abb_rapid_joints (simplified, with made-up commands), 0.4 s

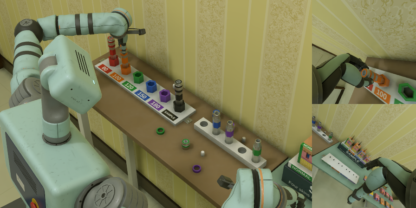R joints 129 134 -83 118 139 -107 47, 317 -471 329, 0 0 -100, 100 0 0, 81, tips 13 -10 103, 18 89 104, 3 90 105. L joints 60 87 -49 102 94 -112 131, 509 482 123, 0 0 -100, -42 -91 0, 23, tips 13 -20 105, 20 -55 106, 5 -55 106. Torso joints 224. Base. Camera -212 -875 1237, 39 63 -67, 82 -57 -5
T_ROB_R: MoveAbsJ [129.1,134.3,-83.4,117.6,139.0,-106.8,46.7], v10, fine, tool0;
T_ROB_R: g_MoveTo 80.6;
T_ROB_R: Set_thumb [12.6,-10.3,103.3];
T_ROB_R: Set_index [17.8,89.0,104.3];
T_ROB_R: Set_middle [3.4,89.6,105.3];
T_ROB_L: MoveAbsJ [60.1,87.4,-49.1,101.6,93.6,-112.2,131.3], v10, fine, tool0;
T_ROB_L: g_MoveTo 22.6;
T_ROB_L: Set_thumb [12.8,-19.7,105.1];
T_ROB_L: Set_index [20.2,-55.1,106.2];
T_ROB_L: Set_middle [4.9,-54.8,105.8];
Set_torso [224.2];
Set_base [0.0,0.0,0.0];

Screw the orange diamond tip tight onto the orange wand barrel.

T_ROB_R: MoveAbsJ [129.1,134.2,-83.5,117.6,139.0,-106.7,46.7], v10, fine, tool0;
T_ROB_L: MoveAbsJ [46.6,97.4,-40.6,104.3,86.7,-73.1,80.6], v150, fine, tool0;
T_ROB_L: g_MoveTo 4.3;
T_ROB_L: Set_thumb [14.4,-42.1,97.8];
T_ROB_L: Set_index [19.1,-44.1,102.1];
T_ROB_L: Set_middle [4.9,-48.3,102.0];
Set_base [0.1,-0.1,0.0];
